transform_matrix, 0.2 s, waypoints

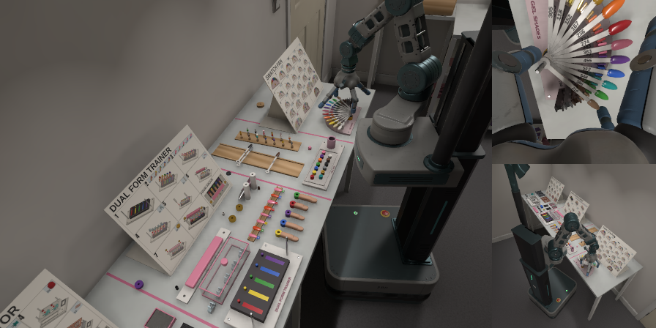R 176 -343 848, 0 0 -100, 41 -91 0, 132, tips 0 -75 157, 122 0 140, 0 75 157, -122 0 140. Base. Camera 405 1003 1721, 15 -72 -68, -99 -11 -10
matrix: 0.913 0.408 -0.001 0.176 0.408 -0.913 0.001 -0.343 -0.001 -0.001 -1.000 0.848; gripper: 0.132; thumb: 0.000 -0.075 0.157; index: 0.122 0.000 0.140; middle: 0.000 0.075 0.157; ring: -0.122 0.000 0.140
base: 0.000 0.000 0.000

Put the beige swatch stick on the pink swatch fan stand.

matrix: 0.913 0.408 0.000 0.176 0.408 -0.913 0.000 -0.343 0.000 0.000 -1.000 0.847; gripper: 0.128; thumb: 0.000 -0.074 0.157; middle: 0.000 0.073 0.158
